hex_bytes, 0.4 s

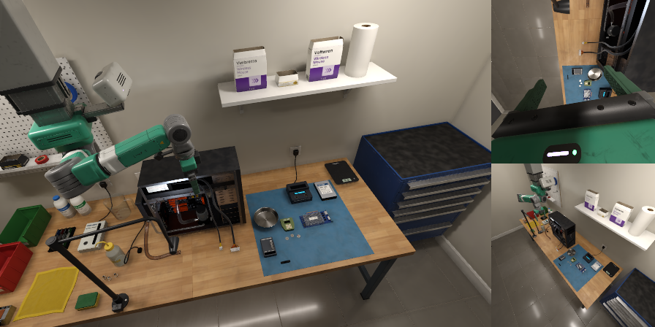R -238 634 629, 0 100 0, -37 0 93, 110. Base. Camera 1297, -5 67 74, 100 7 0

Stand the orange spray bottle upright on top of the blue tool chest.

800800800800800800000BA873C87D
